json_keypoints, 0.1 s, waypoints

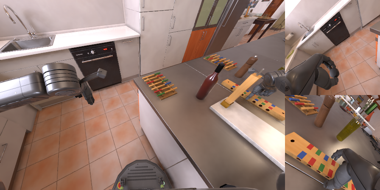R 494 -747 24, 0 0 -100, 43 -90 0, 76, tips 14 1 124, 23 92 125, 6 92 125, -10 40 66, -21 39 59. L 397 238 141, 0 0 -100, -87 -50 0, 27, tips 15 -25 124, 24 -68 125, 6 -67 125, -10 -43 56, -22 -41 51. Base. Head -2 45. Camera 95 -5 495, 67 -2 -74, -3 -100 0
{"right": {"points": [494.3, -747.0, 144.1, 473.8, -703.6, 24.1, 515.2, -790.0, 24.0], "thumb": [14.4, 1.3, 124.4], "index": [23.3, 92.0, 125.2], "middle": [6.4, 92.2, 124.9], "ring": [-9.8, 40.2, 65.7], "little": [-21.0, 39.4, 59.4]}, "left": {"points": [397.1, 237.6, 261.4, 376.3, 226.3, 141.4, 417.1, 249.9, 141.4], "thumb": [14.5, -25.4, 124.5], "index": [24.0, -68.2, 125.4], "middle": [5.9, -66.9, 125.1], "ring": [-10.0, -43.2, 56.2], "little": [-21.8, -41.5, 50.7]}, "base": [0.0, 0.0, 0.000], "head": [-0.035, 0.786]}

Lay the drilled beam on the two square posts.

{"right": {"points": [493.6, -747.5, 141.0, 474.7, -703.9, 20.9, 515.7, -790.2, 21.1], "thumb": [14.5, 1.4, 124.4], "index": [23.2, 91.4, 125.2], "middle": [6.3, 91.6, 124.9], "ring": [-9.9, 40.3, 65.8], "little": [-21.4, 39.9, 57.8]}, "left": {"points": [396.4, 238.0, 261.4, 382.7, 230.1, 141.4, 410.9, 246.4, 141.5], "thumb": [14.3, -34.3, 122.5], "index": [22.8, -63.2, 124.3], "middle": [5.9, -63.8, 124.1], "ring": [-10.3, -42.6, 55.8], "little": [-21.2, -41.0, 51.6]}, "head": [-0.026, 0.784]}
